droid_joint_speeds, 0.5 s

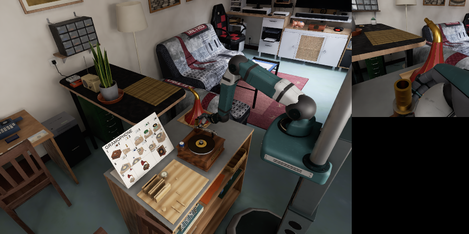R joints 10 66 110 -49 56, 629 -67 158, 52 41 -75, 62 -78 0, 31, tips 14 22 124, 23 69 125, 6 68 125. Torso joints 925. Base. Camera -8 891 1107, 52 -60 -60, -79 -61 -7

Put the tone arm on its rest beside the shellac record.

[0.00, 0.01, -0.01, -0.01, 0.00, 0.57, -0.004, -0.034, 0.005, 0.002, 0.024, 0.003, -0.001, 0.021, 0.002, 0.000, 0.000, 0.000, 0.000]
